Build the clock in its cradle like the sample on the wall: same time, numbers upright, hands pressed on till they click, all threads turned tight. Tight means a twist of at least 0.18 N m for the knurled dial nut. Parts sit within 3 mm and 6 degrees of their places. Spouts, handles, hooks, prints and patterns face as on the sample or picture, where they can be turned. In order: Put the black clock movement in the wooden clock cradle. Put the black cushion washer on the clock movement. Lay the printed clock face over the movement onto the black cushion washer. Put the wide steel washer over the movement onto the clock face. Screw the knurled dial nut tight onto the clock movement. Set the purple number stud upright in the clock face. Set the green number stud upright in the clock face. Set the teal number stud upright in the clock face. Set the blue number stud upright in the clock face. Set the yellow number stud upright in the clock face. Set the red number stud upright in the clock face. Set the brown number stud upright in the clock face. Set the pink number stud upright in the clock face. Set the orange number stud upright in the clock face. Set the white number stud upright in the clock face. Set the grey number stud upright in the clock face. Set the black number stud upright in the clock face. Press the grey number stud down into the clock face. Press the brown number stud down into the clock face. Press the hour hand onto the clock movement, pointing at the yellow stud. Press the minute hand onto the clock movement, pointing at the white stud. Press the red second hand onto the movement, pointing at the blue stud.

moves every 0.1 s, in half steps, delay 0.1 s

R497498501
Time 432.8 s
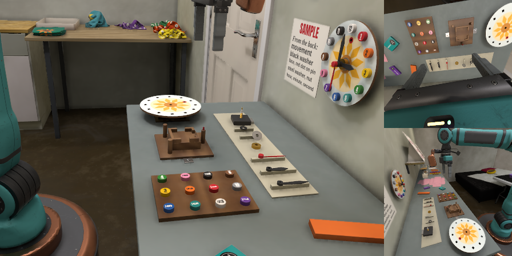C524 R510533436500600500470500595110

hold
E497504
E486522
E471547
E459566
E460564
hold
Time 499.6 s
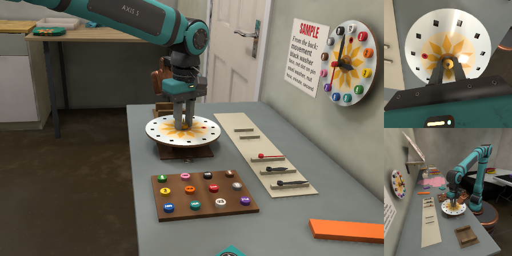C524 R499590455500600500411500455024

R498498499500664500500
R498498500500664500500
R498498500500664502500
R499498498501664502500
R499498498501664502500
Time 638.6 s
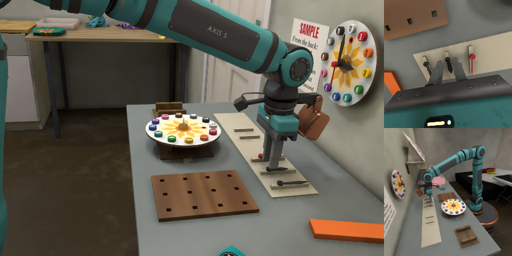C524 R550597422500600500480500598025

R498522500
R498516500
hold
hold
R500498498500500500475
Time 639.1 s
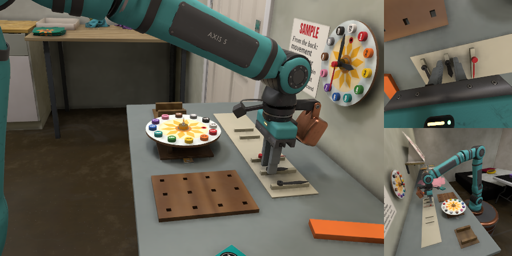C524 R550600422500600500480500598025

hold
hold
R498498500
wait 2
R498486500
R493472503500504500500
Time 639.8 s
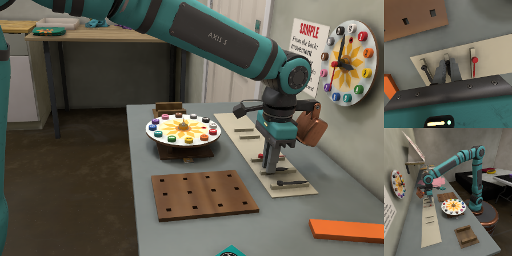C524 R550600422500600500480500598012

R474452515500520500500
R449438531500542500500
R418434550500568500500
R395440565500588500500
R379450575500602500500
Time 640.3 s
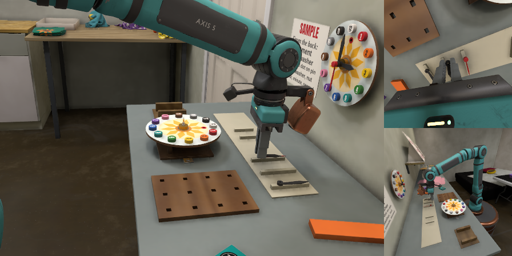C524 R541591428500600500507500600012

R371456580500608500500
R370460582502612500500
R368464581502612499500
R369468581501612502500
R374470578501608502500
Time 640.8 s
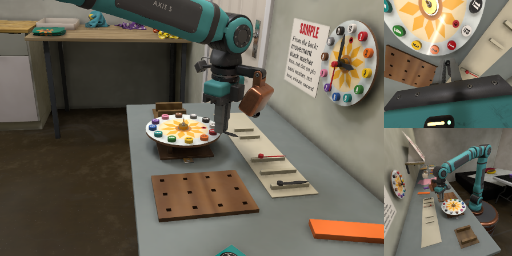C524 R517584443501600500570499571012

R386478570501596501500
R404484560502582501500
R428494544502560501500
R452502529501542503500
R471504515
